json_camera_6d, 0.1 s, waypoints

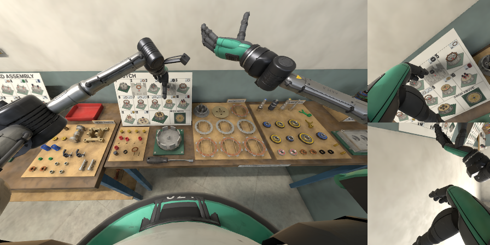R 128 -300 380, -4 -99 11, -89 8 44, 96, tips 15 -12 123, 21 106 124, 4 106 125, -13 107 122, -28 104 102. L -86 -160 574, 0 63 78, 5 78 -62, 96, tips 15 12 123, 21 -106 124, 4 -106 125, -13 -107 122, -28 -104 102. Base. Head -3 51. Camera 594, 0 -62 -78
{"right": {"position": [0.128, -0.300, 0.380], "rotation": [0.448, 0.083, 0.890, -0.893, 0.081, 0.442], "gripper": 0.096, "thumb": [0.015, -0.012, 0.123], "index": [0.021, 0.106, 0.124], "middle": [0.004, 0.106, 0.125], "ring": [-0.013, 0.107, 0.122], "little": [-0.028, 0.104, 0.102]}, "left": {"position": [-0.086, -0.160, 0.574], "rotation": [0.999, -0.040, 0.033, 0.052, 0.779, -0.624], "gripper": 0.096, "thumb": [0.015, 0.012, 0.123], "index": [0.021, -0.106, 0.124], "middle": [0.004, -0.106, 0.125], "ring": [-0.013, -0.107, 0.122], "little": [-0.028, -0.104, 0.102]}, "base": [0.000, 0.000, 0.000], "head": [-0.051, 0.888]}

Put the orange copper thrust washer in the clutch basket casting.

{"right": {"position": [0.157, -0.298, 0.404], "rotation": [0.282, 0.330, 0.901, -0.948, -0.049, 0.315], "gripper": 0.096, "thumb": [0.015, -0.012, 0.123], "index": [0.021, 0.106, 0.124], "middle": [0.004, 0.106, 0.125], "ring": [-0.013, 0.107, 0.122], "little": [-0.028, 0.104, 0.102]}, "left": {"position": [-0.087, -0.160, 0.573], "rotation": [0.999, -0.040, 0.033, 0.052, 0.780, -0.624], "gripper": 0.096, "thumb": [0.015, 0.012, 0.123], "index": [0.021, -0.106, 0.124], "middle": [0.004, -0.106, 0.125], "ring": [-0.013, -0.107, 0.122], "little": [-0.028, -0.104, 0.102]}, "base": [0.000, 0.000, 0.000], "head": [-0.053, 0.886]}
